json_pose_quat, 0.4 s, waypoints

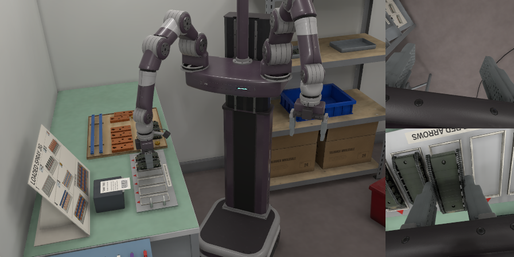R 429 -250 65, -2 0 -100, 81 59 -1, 41. L 375 384 292, 0 0 -100, 0 100 0, 94. Base. Camera 1686 585 1031, -79 -39 -48, -42 91 -5
{"right": {"position": [0.429, -0.250, 0.065], "rotation": [0.008, -0.455, -0.891, 0.004], "gripper": 0.041}, "left": {"position": [0.375, 0.384, 0.292], "rotation": [0.001, 0.000, -1.000, 0.000], "gripper": 0.094}, "base": [0.000, 0.000, 0.000]}

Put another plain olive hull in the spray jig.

{"right": {"position": [0.431, -0.250, 0.045], "rotation": [0.003, -0.455, -0.891, 0.001], "gripper": 0.032}}
